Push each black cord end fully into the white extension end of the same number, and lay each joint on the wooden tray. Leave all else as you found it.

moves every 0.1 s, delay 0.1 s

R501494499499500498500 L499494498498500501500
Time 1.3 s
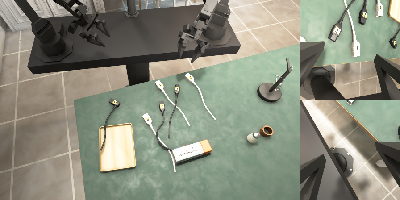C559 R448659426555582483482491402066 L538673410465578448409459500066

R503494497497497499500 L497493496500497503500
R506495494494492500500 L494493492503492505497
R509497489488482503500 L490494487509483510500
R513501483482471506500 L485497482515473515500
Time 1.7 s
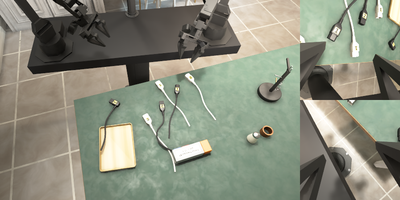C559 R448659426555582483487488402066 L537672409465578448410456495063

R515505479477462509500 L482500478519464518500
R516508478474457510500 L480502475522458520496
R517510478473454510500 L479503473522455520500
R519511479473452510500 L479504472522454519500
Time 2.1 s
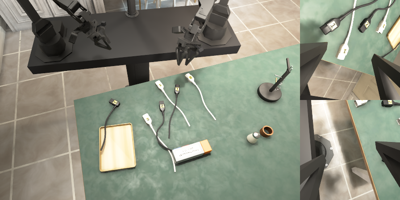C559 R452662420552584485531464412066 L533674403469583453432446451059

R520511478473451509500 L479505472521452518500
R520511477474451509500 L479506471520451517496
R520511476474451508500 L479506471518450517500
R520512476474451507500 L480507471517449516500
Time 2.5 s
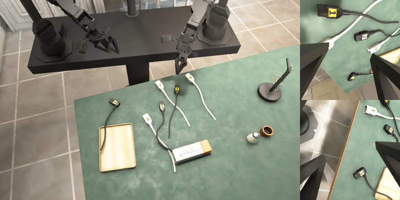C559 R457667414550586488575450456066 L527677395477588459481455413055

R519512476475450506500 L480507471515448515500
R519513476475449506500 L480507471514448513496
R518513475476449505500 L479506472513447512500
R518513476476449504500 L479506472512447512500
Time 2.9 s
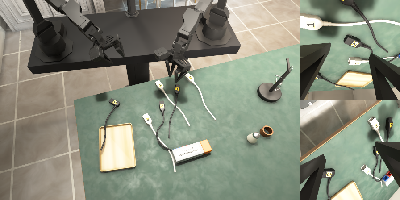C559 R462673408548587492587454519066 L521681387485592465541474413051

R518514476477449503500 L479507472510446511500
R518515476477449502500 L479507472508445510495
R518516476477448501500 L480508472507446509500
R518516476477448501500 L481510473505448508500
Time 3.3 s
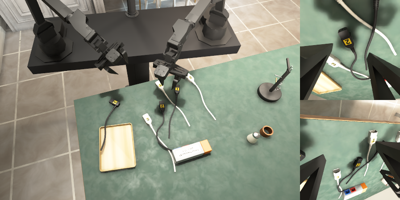C559 R467679401547588497560471574066 L516685379494595470587490451046

R518515477478449500500 L483514476504455506500
R517513477479451499500 L487518481502466505500
R515510479482458498500 L491520487501478503500
R512508483486468498500 L494520493
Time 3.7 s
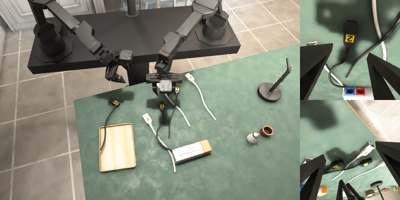C559 R472685395545589503508493599066 L511692372501597475600498497046

R509503488491479498500 L497514496
R506499492
hold
L498497499
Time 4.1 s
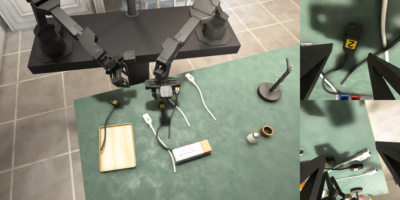C559 R473688392545589505484502599066 L511698371502597476600498504046

hold
L498495496
R503493497499500498500 L498494492497499501500
L498498487
L498503484497498501500
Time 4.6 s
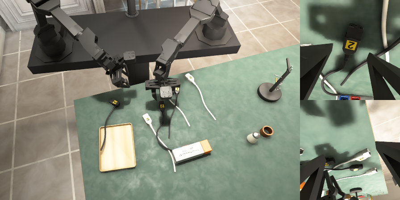C559 R473688392545589505483503599066 L511699371503597476600498504046

L499510483
L500513485
L501513488498499500500
L501510490
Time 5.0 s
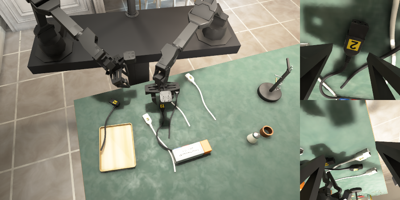C559 R473688392545589505483503599066 L511703368503597476600498505046

L501507492498499501500
L500502493
L500499494
hold
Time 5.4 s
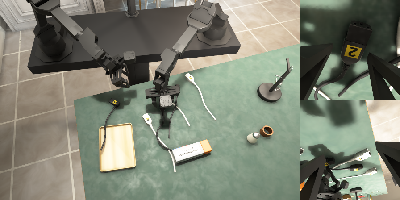C559 R473688392545589505483503599066 L511708367504597476600497506046

L500495495499500501500
hold
L500494496499500501460
L499491496498500501460
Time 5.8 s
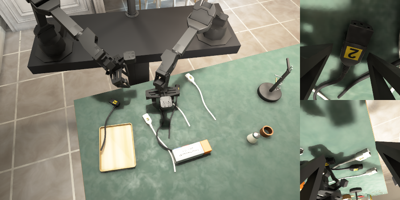C559 R473688392545589505483503599066 L512710366504597476600497506046

L498491496498500501469
L498491496
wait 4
R498482499498501497500 L498475496497500502500
R492472500497502496500 L498459497496500503500
R481465501497503496500 L497444501496503503500
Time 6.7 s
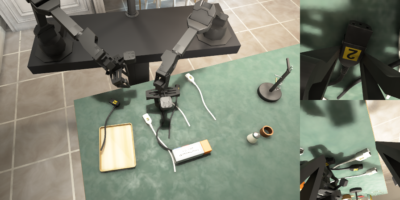C559 R473688392545589505483503599066 L512710366504597476600497506025

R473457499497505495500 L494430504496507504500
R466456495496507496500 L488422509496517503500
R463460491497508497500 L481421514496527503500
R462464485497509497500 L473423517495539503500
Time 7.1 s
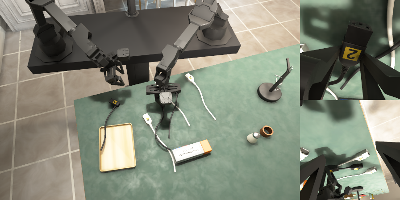C559 R466684392545589504487503599066 L512701368503597477600497499025

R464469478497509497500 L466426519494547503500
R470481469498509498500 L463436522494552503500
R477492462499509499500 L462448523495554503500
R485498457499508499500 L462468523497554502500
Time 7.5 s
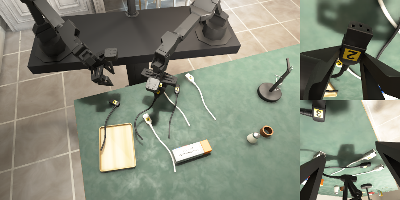C559 R455680387545589499496503600066 L504688374493597478588496453025

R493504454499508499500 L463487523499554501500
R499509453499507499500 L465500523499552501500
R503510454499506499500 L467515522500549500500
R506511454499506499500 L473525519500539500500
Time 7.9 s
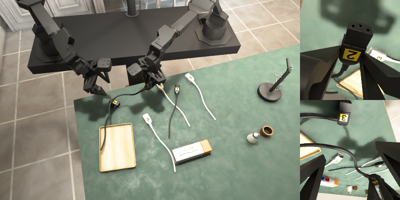C559 R451682374545589496505502600066 L493685382483597486545495411025

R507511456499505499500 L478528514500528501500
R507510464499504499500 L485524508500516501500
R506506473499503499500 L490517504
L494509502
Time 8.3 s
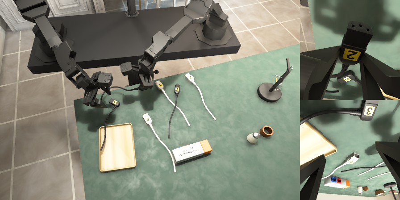C559 R453687362544589493510502599066 L487695387480598494510496401025

R503497490
hold
L497495500
L497493500499501502500
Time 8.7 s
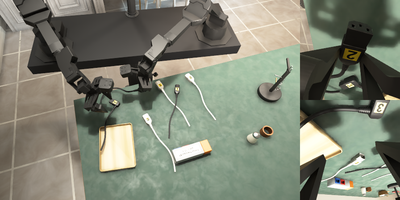C559 R454689359544590493511502599066 L486699387480598495508496400025

L496487499497501505500
L495482497495501509500
L495486496494501513500
L496490493493500516500
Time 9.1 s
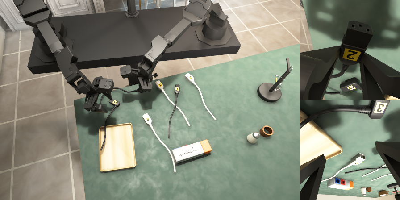C559 R454689359544590493511502599066 L486702388479598496507497400025

L498502494494500514500
L500514495497499510500
L500509496
L499502495
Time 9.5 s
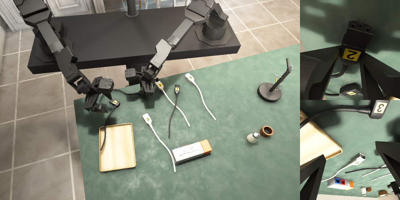C559 R454689359544590493511502599066 L486709388469595494507495400025

L499498496
L499496497499500502518
L499496498499500501500
hold
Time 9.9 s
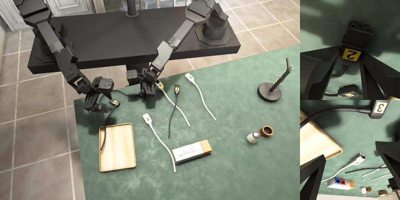C559 R454689359544590493511502599066 L486710387466594493508495400034

hold
hold
L499495498
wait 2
R507483500497499498500 L499479498498500502500
R512474505496498497496 L499463498497500503500
R520472514496496497500 L502451498496500503500
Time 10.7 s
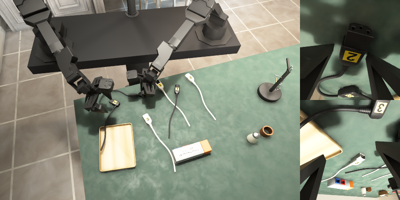C559 R454689359544590493511502599065 L486710388466594493507495400043

R526472522496494497496 L508439498494502502500
R531475527496492497500 L519434502492507499500
R533478529496491497496 L534438509489514495500
R536483530497491497500 L550445516486523490500
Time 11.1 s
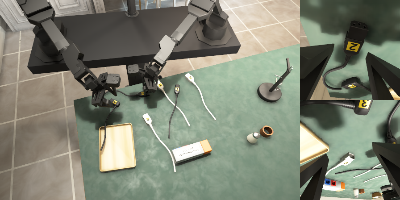C559 R460689366544590496505502600054 L490702389469595492503493400043

R537487529497491497497 L564452522483530485500
R537490529497492497500 L574460526483535482500
R536494528497492497496 L579466529484538480503
R535499528498492498500 L580471530486539479500
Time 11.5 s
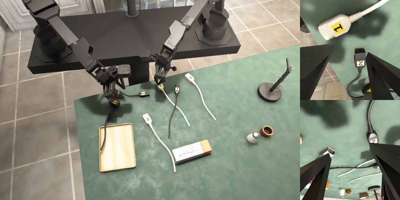C559 R470688376545590500495503600047 L510694397483598488467483407043

R533503528498492498500 L580474531488540478500
R529506524498493498500 L578480531491540478500
R524509519499494498500 L574486529493538479500
R517513513 L561495523494532483500
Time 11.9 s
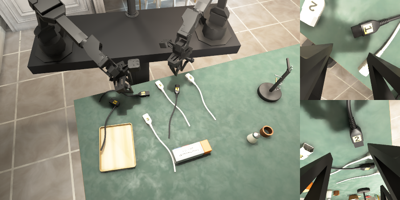C559 R479692384544590503487503599047 L535691407502599483427490433046

R511516508 L546504516495524488500
R507514504 L529512509497514493500
R503512503500500499500 L516517503499506496500
R502507502 L507512500
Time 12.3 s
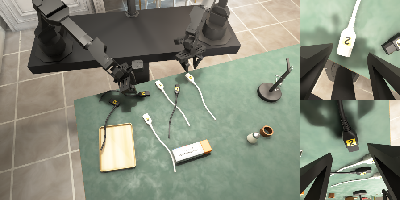C559 R482697387545589504485504599047 L549695413512597480411501454046

hold
hold
hold
R506498500 L501503498
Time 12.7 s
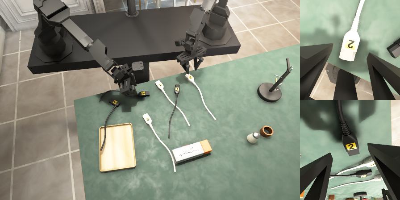C559 R482699387545589504485503599047 L550697413512597479411502454046

R510500499 L501507498
R516505499500500498500 L501514498500500501500
R520509499500500498500 L500519498
R521513500 L500523498
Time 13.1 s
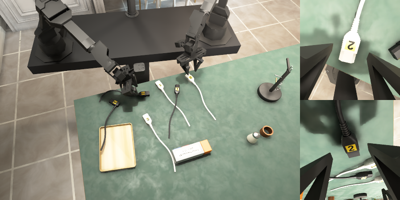C559 R483701387545589505485502599047 L550700413512597479411502455046

R520514500500500498500 L500524498500500501500
R517513500 L501522498
R514510500499499498500 L501518498
R512506499 L501513498
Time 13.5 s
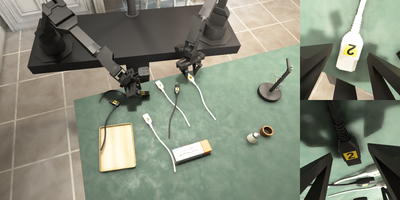C559 R487708388544589506485501599047 L550707412511597480411501455046

R510501498 L501509498
R508497497 L501506498
hold
hold
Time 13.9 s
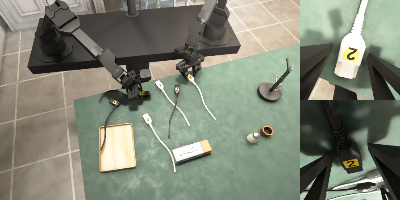C559 R489711388544590506484501599047 L550710412511597480411501455046

hold
R506492497499500497460 L501499499499500500460
R506492497499500497460 L501499499499500500460
R506492497499500498465 L500499499499500500466
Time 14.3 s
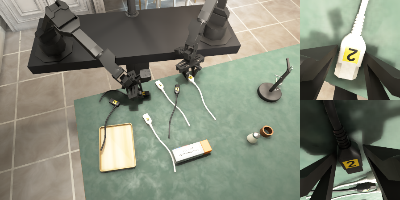C559 R489711388544589506484501599025 L550710412512597480411501455027

hold
hold
L499499500500500501500
hold
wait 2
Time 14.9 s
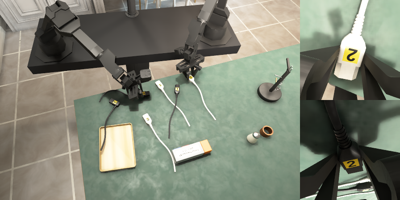C559 R489711388544589506484501599025 L550710412512597480411501455027

R505475497497500497500 L500488499499500501500
R505459496497501496500 L501478499498500502500
R502445496498502495500 L501467498497500503500
R500431496501504495500 L499458496495499504500
R499423498509510494500 L494453494493496504500
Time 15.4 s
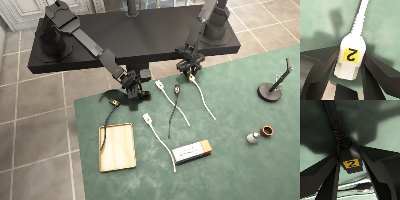C559 R488710388543590507484500599025 L550708413512597481411502455027

R497425500520516495500 L488452492491492505500
R496436501531522497500 L476449488488485508500
R494447501539526500500 L465448484484480510500
R492450501544528501500 L457452483483476512500
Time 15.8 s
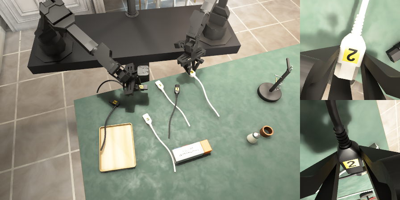C559 R486697390544588518499480598025 L549698412511597477415497448027

R491454502547527502500 L452458482483474513500
R490457502549525503500 L450459482482474516500
R491454502550523503500 L450461481482473518500
R490451501551521503500 L450462481483474520500
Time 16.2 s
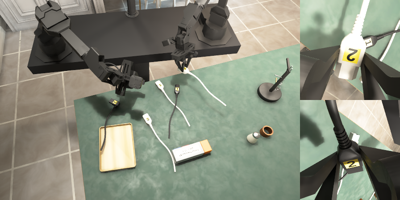C559 R483685391551574545528437572025 L536687407507593464435477428027

R488450501552518502500 L450461481483474522500
R487449501553515502500 L448460480484474525500
R487449501553512501500 L445460479484475527500
R487450502554508500500 L445461478485476529500
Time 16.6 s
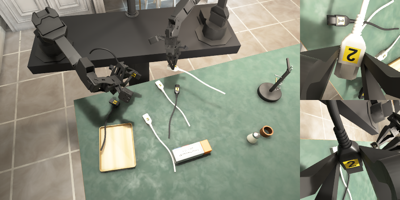C559 R480672392560544566544412519025 L522677402501586450468452418027

R486452502555505499500 L446461478486477530500
R485452502556501498500 L448462479488478530500
R484453500554497496500 L451464482489480529500
R488459500547495495500 L457467485491485524500
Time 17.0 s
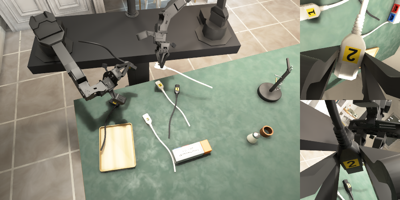C559 R476658393566502576545419463025 L506667396492577437508438422027

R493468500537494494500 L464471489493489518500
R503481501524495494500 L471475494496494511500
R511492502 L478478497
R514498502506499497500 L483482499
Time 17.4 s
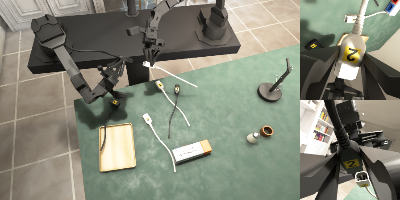C559 R473649393561466571545441433025 L495661393486571431533437429027

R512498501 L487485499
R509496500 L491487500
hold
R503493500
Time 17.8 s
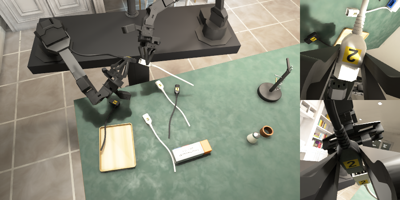C559 R477651394560461570545444430025 L491658392486571431534438430027

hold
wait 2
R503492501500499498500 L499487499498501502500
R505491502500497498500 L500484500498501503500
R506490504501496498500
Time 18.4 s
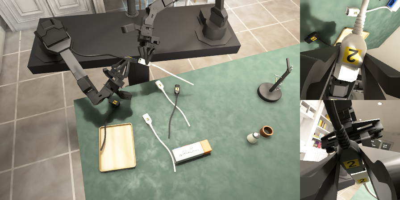C559 R478651394560461570546445430025 L491658392486571431534438430027

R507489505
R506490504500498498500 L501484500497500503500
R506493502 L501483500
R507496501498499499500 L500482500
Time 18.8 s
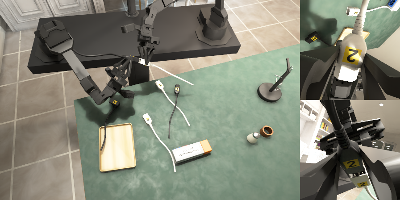C559 R479650395557460571548446431025 L491658393486571431534438430027

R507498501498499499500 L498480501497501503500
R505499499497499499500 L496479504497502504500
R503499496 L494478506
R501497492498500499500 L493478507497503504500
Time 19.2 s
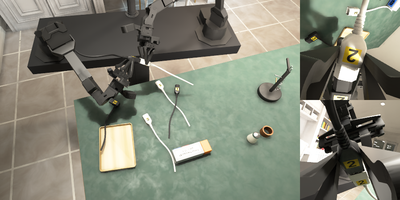C559 R481651395557461572549445432025 L490658393486570431534438430027

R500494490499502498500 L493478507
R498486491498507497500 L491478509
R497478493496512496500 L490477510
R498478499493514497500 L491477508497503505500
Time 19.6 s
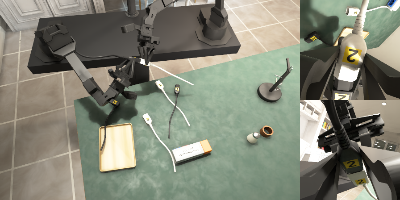C559 R482652394557461572548445432025 L491658392486570430534437430027

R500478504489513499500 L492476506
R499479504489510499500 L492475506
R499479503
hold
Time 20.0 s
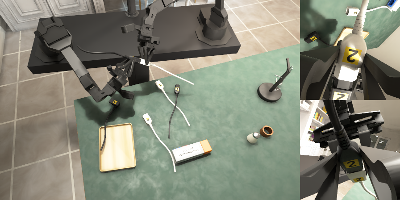C559 R482652395565466568542441431025 L491658392486570430534437430027

L493475505497502505500
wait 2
R504489504497500499500 L490468506495503507500
R508498508498499501500 L486462508494503509500
R512506511499498503500 L482454510493504510500
R515512515499498504500 L478448513492506512500
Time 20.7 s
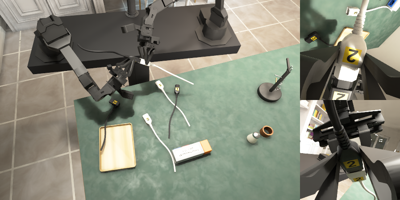C559 R482652395566467568542441431025 L491658393486570430535438430027

R516517517500497505500 L475444514492507512500
R516519517 L475442514492507513500
R516520517500497505500 L475442515
hold
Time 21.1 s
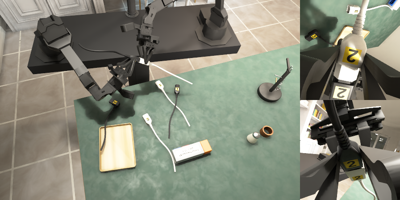C559 R483652396566468568542441431025 L490657393485570430535438430027

hold
R517524519500497506500 L474440517491508513500
R518527521501496507500 L473437518
L473436518
R518528522
L473437519490508514500
